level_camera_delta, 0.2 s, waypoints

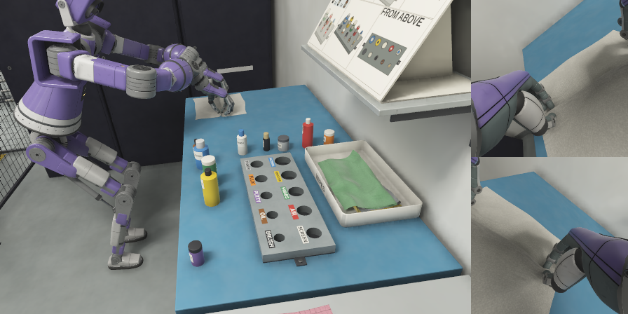R -113 583 1338, 0 100 0, 99 0 11, 13, tips 16 40 120, 21 55 122, 4 81 124, -13 68 122. L -133 583 1526, 1 100 1, -99 1 -11, 12, tips 16 -40 120, 20 -64 123, 4 -71 124, -13 -70 122. Base. Camera 597, -4 52 85, 100 8 0

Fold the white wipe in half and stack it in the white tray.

R499503499500500500487t500507497i500495499m500493500r500498500 L498503500500500500488t501493499i500506499m500508499r500505500 B500500500
